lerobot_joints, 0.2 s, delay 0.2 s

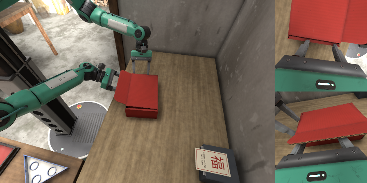R joints 5 12 -64 85 -59 -60 92, 477 -11 81, 91 -1 -41, -2 -100 0, 90. L joints 23 16 -37 76 48 -76 -65, 558 86 85, -1 -41 -91, -100 2 0, 70. Torso joints 903. Base. Camera 596 -500 633, -7 62 -78, 100 7 -3
{"right_j1.pos": 5.2, "right_j2.pos": 12.5, "right_j3.pos": -63.8, "right_j4.pos": 85.3, "right_j5.pos": -59.3, "right_j6.pos": -59.6, "right_j7.pos": 92.2, "right_grip.pos": 82, "left_j1.pos": 22.8, "left_j2.pos": 15.6, "left_j3.pos": -36.6, "left_j4.pos": 76.3, "left_j5.pos": 47.7, "left_j6.pos": -75.9, "left_j7.pos": -65.0, "left_grip.pos": 64, "t1.pos": 902.9, "forward.pos": 0.0, "left.pos": 0.0, "turn_left.pos": 0.0}

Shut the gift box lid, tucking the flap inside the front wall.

{"right_j1.pos": 6.1, "right_j2.pos": 12.2, "right_j3.pos": -63.1, "right_j4.pos": 85.1, "right_j5.pos": -58.1, "right_j6.pos": -59.0, "right_j7.pos": 91.2, "right_grip.pos": 82, "left_j1.pos": 22.9, "left_j2.pos": 15.2, "left_j3.pos": -37.1, "left_j4.pos": 74.9, "left_j5.pos": 46.7, "left_j6.pos": -75.1, "left_j7.pos": -64.9, "left_grip.pos": 63, "t1.pos": 902.1, "forward.pos": 0.2, "left.pos": 0.0, "turn_left.pos": 0.0}
